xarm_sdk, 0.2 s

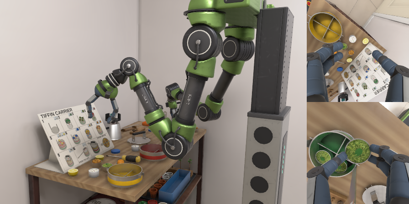R 557 -506 937, -15 -13 -98, -71 70 1, 42, tips 0 -30 145, 12 31 147, -12 27 146. L 469 323 1113, 25 7 -97, 73 64 23, 59, tips 0 39 145, 12 -37 147, -12 -38 146. Base. Camera -274 1107 1342, 52 -84 -15, -85 -53 2
right.set_servo_cartesian([557.4, -506.1, 937.4, 179.3, -11.4, -134.4])
right.set_gripper_position(281)
right.move_thumb(0.0, -29.8, 145.0)
right.move_index(11.5, 31.3, 147.0)
right.move_middle(-11.5, 26.5, 145.8)
left.set_servo_cartesian([469.0, 323.3, 1112.9, 166.4, 6.1, 129.7])
left.set_gripper_position(399)
left.move_thumb(0.0, 38.6, 145.1)
left.move_index(11.5, -37.5, 146.7)
left.move_middle(-11.5, -37.9, 146.2)
base.move(0.0, 0.0, 0.0)

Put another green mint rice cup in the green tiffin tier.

right.set_servo_cartesian([592.7, -559.6, 935.3, 179.7, -11.3, -134.3])
right.set_gripper_position(180)
right.move_thumb(0.0, -21.7, 143.3)
right.move_index(11.5, 21.3, 145.1)
right.move_middle(-11.5, 23.1, 145.2)
left.set_servo_cartesian([469.0, 323.3, 1112.8, 166.5, 6.1, 129.7])
left.set_gripper_position(400)
left.move_thumb(0.0, 38.8, 145.1)
left.move_middle(-11.5, -38.0, 146.2)
base.move(0.0, -0.2, 0.0)
